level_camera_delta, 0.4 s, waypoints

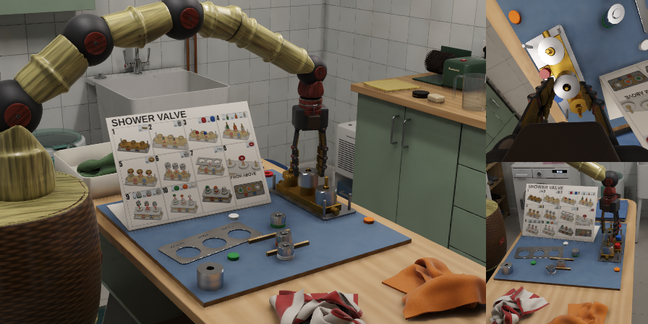R 186 641 1826, 0 100 0, -99 0 -17, 56. Base. Camera 755, 0 32 95, 100 -1 0

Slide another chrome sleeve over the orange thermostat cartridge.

R500510501500500500490 B500500500
